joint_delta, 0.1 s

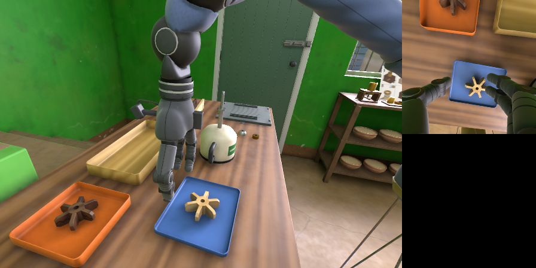R joints 121 13 -117 95 -68 27 -95, 785 31 125, 1 1 -100, -9 -100 -1, 74, tips 0 -49 177, 15 48 178, -15 48 178. Torso joints 523. Camera 705 353 394, 8 -89 -45, -99 -12 5

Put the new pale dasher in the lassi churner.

R492528517572499475593501t500500500i500500500m500500500
